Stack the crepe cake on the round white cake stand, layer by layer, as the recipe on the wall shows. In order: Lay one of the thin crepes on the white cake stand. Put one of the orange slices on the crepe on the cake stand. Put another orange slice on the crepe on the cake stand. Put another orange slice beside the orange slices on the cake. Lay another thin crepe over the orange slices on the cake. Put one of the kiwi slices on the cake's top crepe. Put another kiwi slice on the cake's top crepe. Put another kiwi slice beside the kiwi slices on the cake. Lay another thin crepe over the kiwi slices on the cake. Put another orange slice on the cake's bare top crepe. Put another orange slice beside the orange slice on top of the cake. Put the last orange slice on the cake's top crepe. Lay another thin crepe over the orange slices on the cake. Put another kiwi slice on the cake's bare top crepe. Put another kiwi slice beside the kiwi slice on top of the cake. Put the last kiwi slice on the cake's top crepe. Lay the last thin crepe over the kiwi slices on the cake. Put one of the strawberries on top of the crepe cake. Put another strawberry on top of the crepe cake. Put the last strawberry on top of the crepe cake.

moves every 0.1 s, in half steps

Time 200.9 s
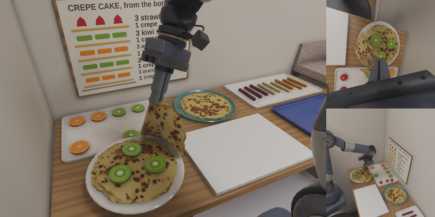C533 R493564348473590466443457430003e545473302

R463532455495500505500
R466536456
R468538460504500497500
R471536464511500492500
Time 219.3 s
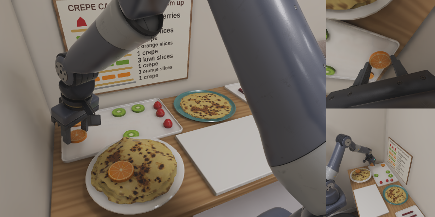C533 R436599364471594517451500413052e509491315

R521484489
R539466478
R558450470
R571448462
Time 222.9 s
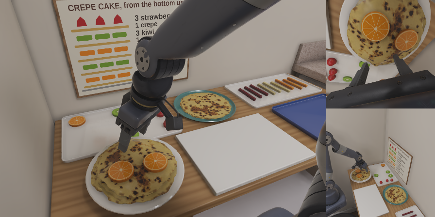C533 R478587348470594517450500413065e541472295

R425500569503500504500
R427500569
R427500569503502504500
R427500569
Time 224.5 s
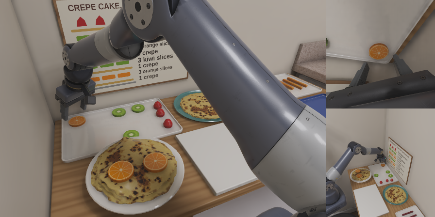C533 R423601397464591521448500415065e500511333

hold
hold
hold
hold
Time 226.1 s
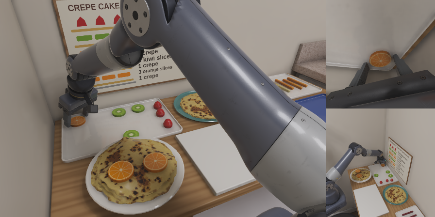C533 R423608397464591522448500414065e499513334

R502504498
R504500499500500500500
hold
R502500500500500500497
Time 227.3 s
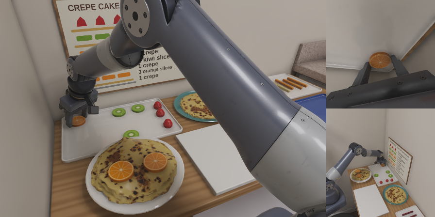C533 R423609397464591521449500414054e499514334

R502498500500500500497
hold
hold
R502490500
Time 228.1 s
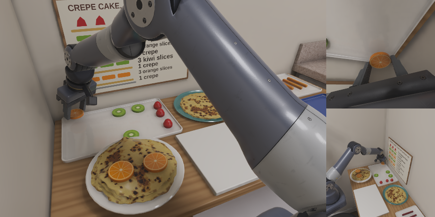C533 R423600397463590522449500414052e501510333

R502476500
hold
hold
R520492483500502500500
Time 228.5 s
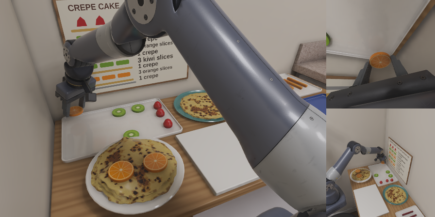C533 R423598396463591522448500414052e502509332

R538486467
R556478450500502500500
R566476440500504500500
R572472434500504500500
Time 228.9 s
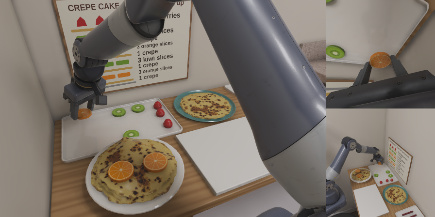C533 R436594385464590523446500416052e509497325

R572474434500504498500
R570476436
R572476434500502500500
R574476433500504500500
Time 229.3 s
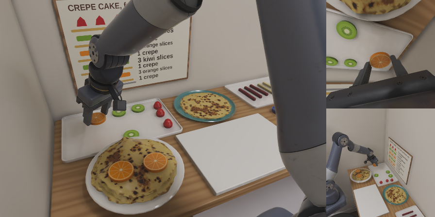C533 R451589371464590524444500417052e520484314

R574480433
R574488433498504498500
R573496431
R572500434500502500500
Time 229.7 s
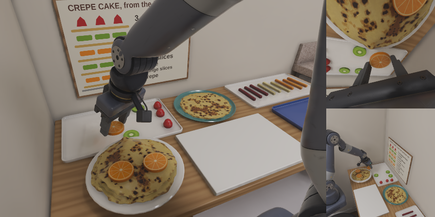C533 R465587359465591524442500418052e532476303

R570504436500502500500
R554518452
R534530469
R516528486
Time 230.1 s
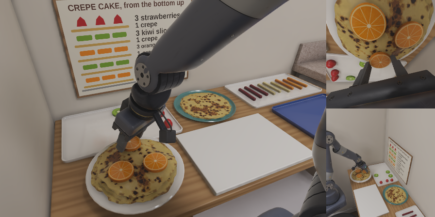C533 R477590348465590525442500419052e539473297

R507518495500502500516
R502510500
hold
hold
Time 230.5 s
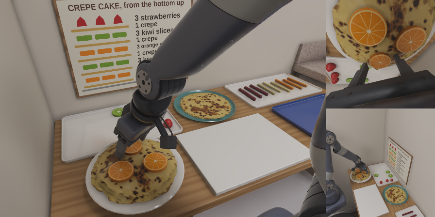C533 R478593347466590525441500419068e537473298

hold
hold
hold
hold
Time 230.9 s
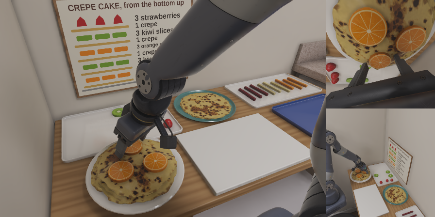C533 R478593347466590525441500419068e537473298

hold
R500500502
hold
hold
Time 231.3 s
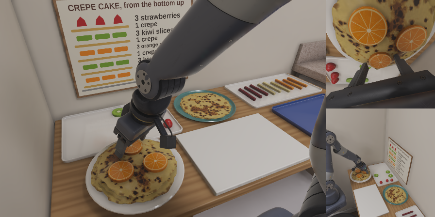C533 R478593348466590525441500419068e537473298

hold
R507478509
R515460524498500498474
R531468552494508497500
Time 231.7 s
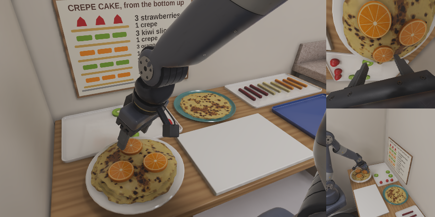C533 R480588352466591524440500420064e540472297

R545486579491518493500
R553498590489522491500
R553502592489522491500
R555506591489522491500
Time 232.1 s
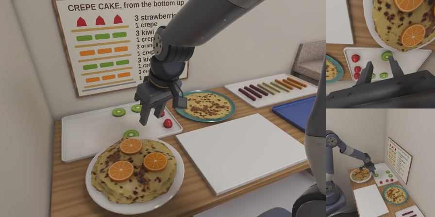C533 R489587368474594521430497429042e540474305

R555512591489522491500
R553518590489522491500
R553520588488522489500
R553520588488522489500
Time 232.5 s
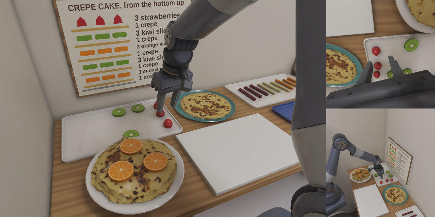C533 R501591389484597516419496442042e538480320

R553520588491522491500
R553522588491522491500
R550520586489520491500
R548520582489520491500
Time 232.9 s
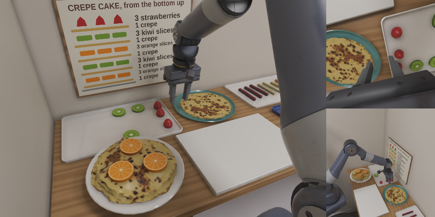C533 R512596408493599509410497456042e539490336

R542520569489522491500
R531524548491522491500
R520526530491520491500
R510514511495512495500
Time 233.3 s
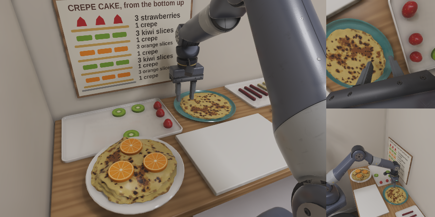C533 R518601420500600501404500471042e539501348

R504504501
hold
R500498498500500500500
hold
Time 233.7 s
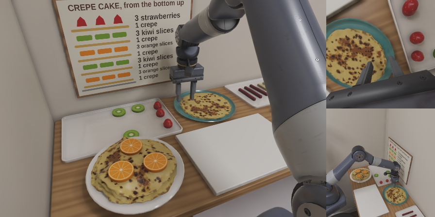C533 R519602420501600500404501473042e539502348

hold
hold
hold
hold
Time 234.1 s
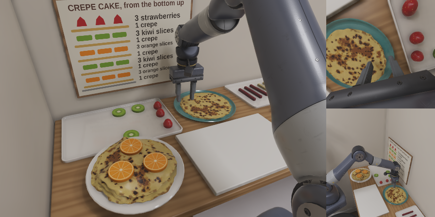C533 R519602420501600500404501473042e538502348

R501498496
hold
hold
hold
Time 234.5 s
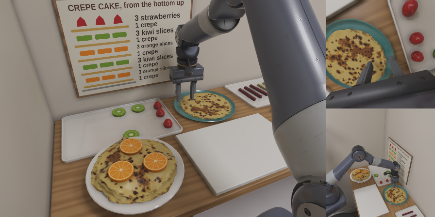C533 R519602420501600500404501473042e539502348

R502510498500500500488
R501522494
R503532494
R501534496
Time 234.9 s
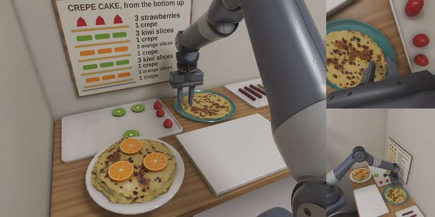C533 R519607419501600500404501473030e538503349

R502526498
R502514498500500500490
R506506499
R510506501500500502490
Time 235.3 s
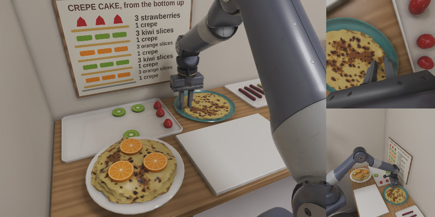C533 R520609420501600500404501473016e538505351

R512506500500500502490
R512506500500500500494
R512506500500500500495
R512506500
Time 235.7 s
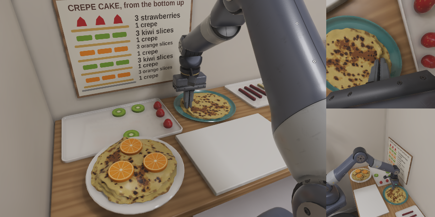C533 R522609420500600501404501473003e539505351

hold
hold
hold
R508492499497500506500
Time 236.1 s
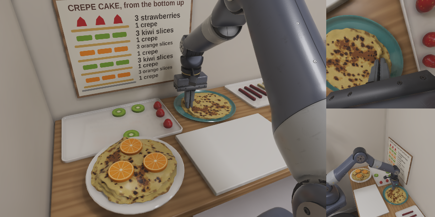C533 R523609420500600500404500473003e540505351

R512480502496500513500
R517470506494500517500
R519466503495500519500
R525466505497500519500
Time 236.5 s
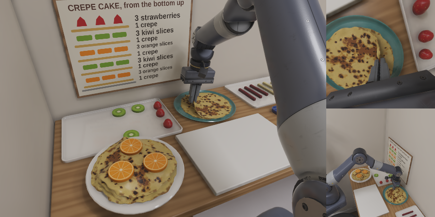C533 R527603422487599496405486473003e545503351

R529464506496500517500
R531466508496500517500
R535466507495500519500
R540466509495500519500
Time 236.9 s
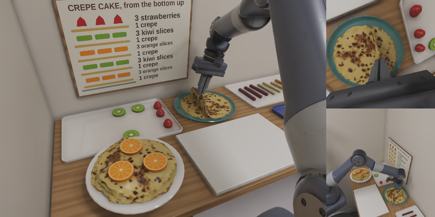C533 R534596424474596493407473474003e552503351

R544466510495500519500
R544464510496500517500
R546460510496500515500
R546456512497500510500
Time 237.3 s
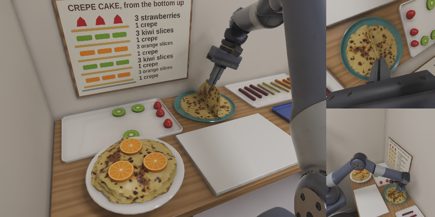C533 R544588426463592490411461475003e560504353

R548456512497500506500
R544452510499500506500
R540448509499500504500
R533446506498500502500
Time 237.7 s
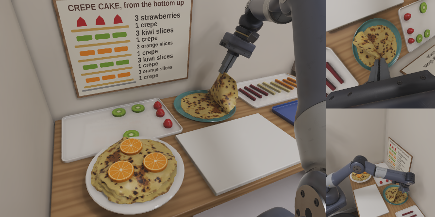C533 R553577429460591488413458475003e566506353

R525446505
R514446502
R508446501
R504448499
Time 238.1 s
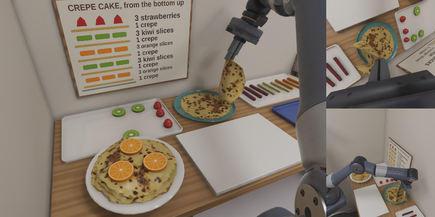C533 R556565430460591488413458475003e568506353

R502454500
R502472498
hold
R500498498
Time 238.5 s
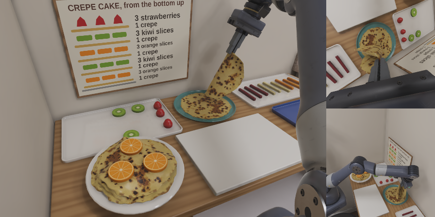C533 R557561430460591488413458475003e568506353

hold
hold
hold
hold
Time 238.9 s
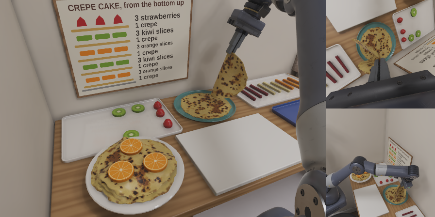C533 R556561430459591488413458475003e568506353

hold
hold
hold
hold
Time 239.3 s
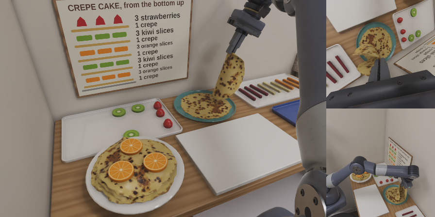C533 R556561430459591488413458475003e568506353

hold
hold
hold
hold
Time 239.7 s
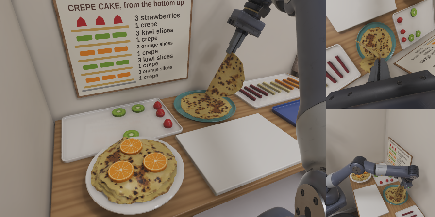C533 R556561430459591488413458475003e568506353

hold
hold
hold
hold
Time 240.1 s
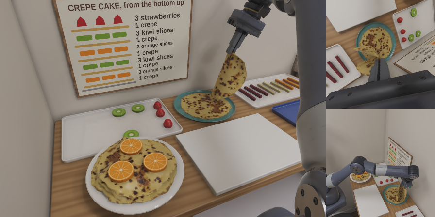C533 R556561430459591488413458475003e568506353

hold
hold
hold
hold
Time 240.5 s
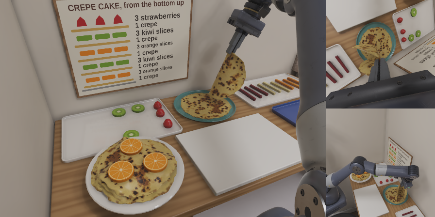C533 R556561430459591488413458475003e568506353

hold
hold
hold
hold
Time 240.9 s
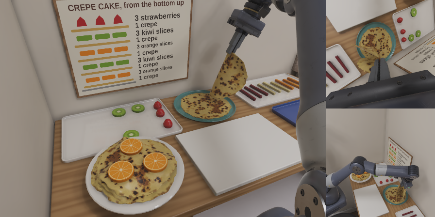C533 R556561430459591488413458475003e568506353

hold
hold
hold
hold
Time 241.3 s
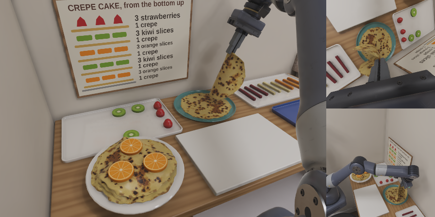C533 R556561430459591488413458475003e568506353

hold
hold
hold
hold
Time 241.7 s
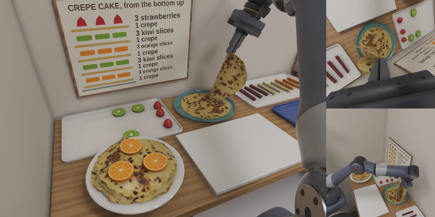C533 R556561430459591488413458475003e568506353

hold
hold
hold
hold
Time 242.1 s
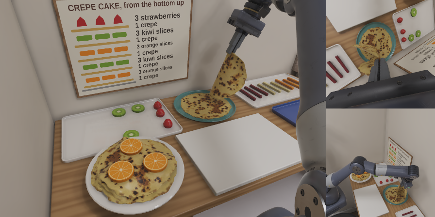C533 R556561430459591488413458475003e568506353

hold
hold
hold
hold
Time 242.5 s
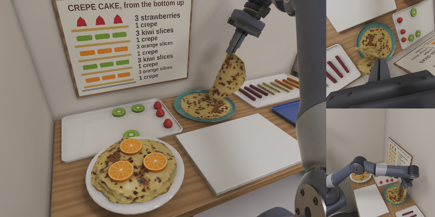C533 R556561430459591488413458475003e568506353

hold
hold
R485494478500494500500
R470490460500486500500
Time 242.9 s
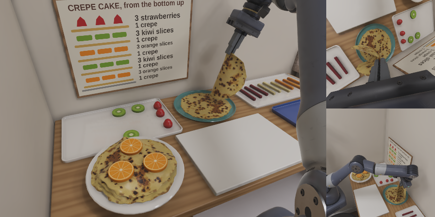C533 R555561429460591487413458474003e567505352

R463484451502480500500
R463486449500480500500
R462486447500480500500
R460486445500478500500
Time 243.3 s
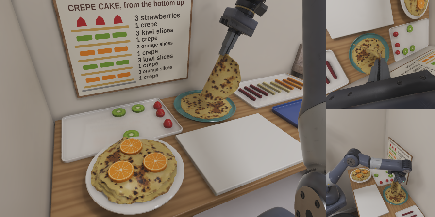C533 R546558416462591481419458459003e563496344

R458484443500476500500
R456484442500476502500
R455484438500476500500
R452484434500474500500
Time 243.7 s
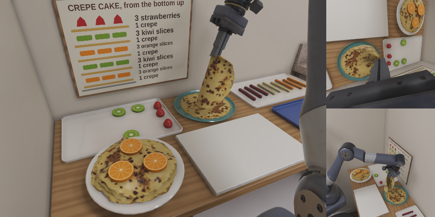C533 R536555403467591475428458445003e557488335

R451484434498472500500
R448484432498472500500
R445488427500474500500
R443496427500478500500
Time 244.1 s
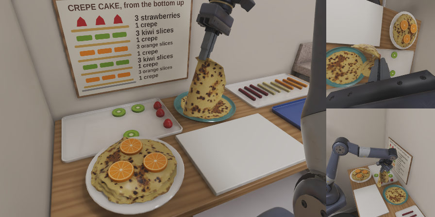C533 R525552388472591469440458432003e552481325

R444508429
R446518431
R449520434
R451518438
